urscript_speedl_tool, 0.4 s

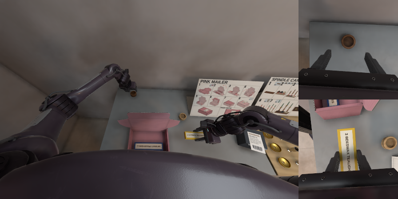R 274 596 147, -33 94 2, 5 0 100, 40. L -150 622 509, 3 94 34, 99 0 -10, 85. Base. Camera 744, 0 83 56, 100 0 0

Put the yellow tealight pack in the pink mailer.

speedl(in_tool([0.219, -0.066, 0.043, 0.01, 0.00, -0.03]), a=5) # right
rq_move(192) # right
speedl(in_tool([0.000, 0.000, 0.000, 0.00, 0.00, 0.00]), a=5) # left
rq_move(59) # left
set_base([0.000, 0.000, 0.000])
